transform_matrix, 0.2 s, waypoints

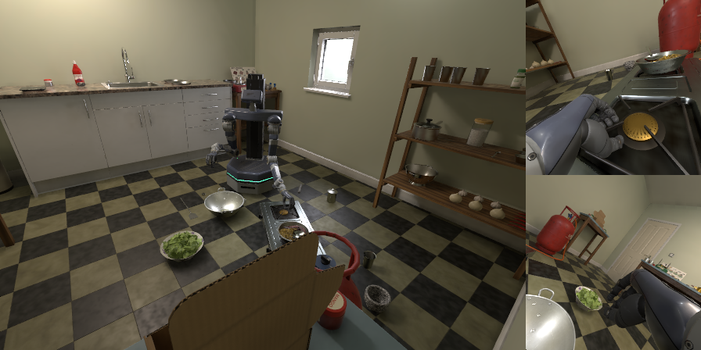R 469 -250 396, 64 6 -77, 76 7 64, 2, tips 16 33 125, 21 59 125, 5 41 129, -13 60 122, -28 62 109. L 539 393 108, 53 6 -85, -46 -82 -35, 25, tips 15 -27 124, 21 -67 126, 4 -68 125, -12 -68 122, -28 -70 109. Base. Camera 2266 421 1241, -89 -12 -44, -15 99 3
right matrix: -0.091 0.763 0.639 0.469 0.996 0.067 0.062 -0.250 0.005 0.642 -0.766 0.396; gripper: 0.002; thumb: 0.016 0.033 0.125; index: 0.021 0.059 0.125; middle: 0.005 0.041 0.129; ring: -0.013 0.060 0.122; little: -0.028 0.062 0.109
left matrix: 0.711 -0.464 0.529 0.539 -0.575 -0.816 0.058 0.393 0.404 -0.345 -0.847 0.108; gripper: 0.025; thumb: 0.015 -0.027 0.124; index: 0.021 -0.067 0.126; middle: 0.004 -0.068 0.125; ring: -0.012 -0.068 0.122; little: -0.028 -0.070 0.109
base: 0.000 0.000 0.000

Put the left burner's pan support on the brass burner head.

right matrix: -0.091 0.763 0.639 0.469 0.996 0.067 0.062 -0.250 0.004 0.642 -0.766 0.396; gripper: 0.001; thumb: 0.015 0.034 0.125; index: 0.021 0.060 0.126; middle: 0.004 0.041 0.129
left gripper: 0.026; thumb: 0.015 -0.027 0.125
